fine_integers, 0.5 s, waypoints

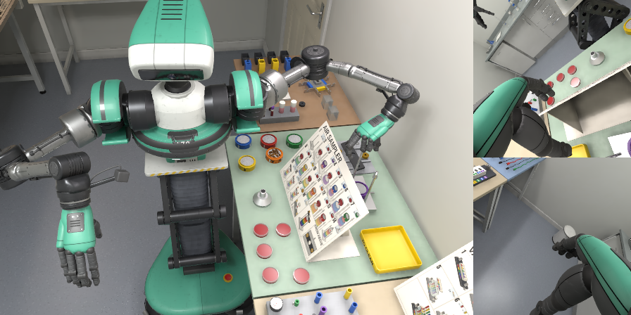R 474 -214 408, 0 0 -100, 100 0 0, 96, tips 15 -12 123, 21 106 124, 4 106 125, -13 107 122, -28 104 102. L 150 570 319, 15 2 -99, -15 99 0, 82, tips 15 2 124, 24 -95 125, 7 -95 126, -10 -40 66, -21 -39 60. Base. Camera 947 25 1188, -68 11 -72, 15 99 2
47448,-21355,40781,-22214,-22195,44,9600,1494,-1204,12306,2111,10564,12424,395,10632,12533,-1254,10667,12163,-2813,10435,10223,15048,57009,31906,-2300,29770,196,8198,1512,170,12433,2411,-9512,12526,651,-9544,12558,-1015,-4048,6566,-2114,-3949,5951,0,0,0

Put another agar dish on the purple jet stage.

47460,-21357,40779,-22209,-22191,37,9600,1492,-1200,12307,2112,10562,12425,393,10631,12533,-1256,10666,12164,-2814,10434,10224,26216,41045,30787,553,30003,-125,8238,1525,155,12434,2408,-9531,12523,646,-9571,12558,-1022,-4052,6504,-2080,-3954,5958,-3,-6,-4
